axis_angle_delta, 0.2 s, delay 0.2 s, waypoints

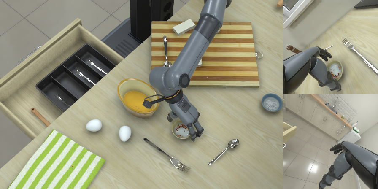R 530 -289 327, 0 0 -100, 98 -21 0, 96, tips 17 -13 122, 29 106 123, 6 107 125, -18 107 121. L 480 665 165, 0 1 -100, 8 -100 -1, 88, tips 17 6 123, 28 -99 125, 6 -99 125, -13 -40 67. Camera 1085 1025 1576, -37 -34 -86, -67 74 0

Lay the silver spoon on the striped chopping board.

right position: 0.0 0.0 0.0; rotation: -0.01 -0.33 0.95 0.6
left position: -0.8 -0.2 6.2; rotation: -0.34 0.02 0.94 0.3; thumb: 0.0 -0.1 0.0; index: 0.0 0.1 0.0; middle: 0.0 0.0 0.0; ring: 0.0 0.0 0.0
